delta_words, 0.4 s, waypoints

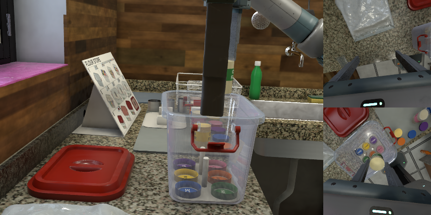R 159 69 886, 0 100 1, 72 -1 70, 53. L 69 82 444, 0 100 0, 14 0 99, 128. Base. Camera 392, 1 23 97, 100 -4 0

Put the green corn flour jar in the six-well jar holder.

R right 6 up 1 near 120 ccw 1 close 6 L right 0 B500500500
